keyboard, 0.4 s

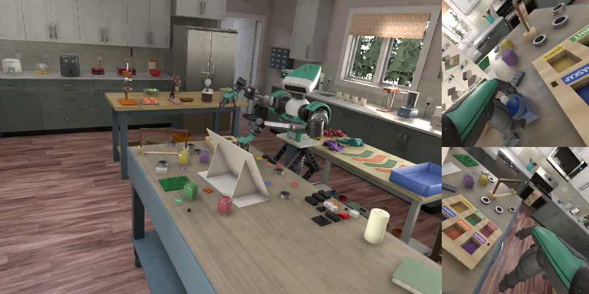R 99 529 2296, 0 100 0, -90 0 -44, 96, tips 15 -12 123, 23 106 124, 6 106 125, -10 40 66, -21 39 60. L 190 711 1865, 0 100 0, 92 0 40, 50, tips 16 -15 124, 24 -80 125, 6 -80 125, -10 -40 60, -21 -40 54. Base. Camera 770, 3 34 94, 100 -8 0

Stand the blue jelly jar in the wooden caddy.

L> a4 r44 w31 e2 x15 thumb -1 8 3 index 0 -4 2 middle 1 -4 2 ring 0 -1 -2 little -1 -1 -3
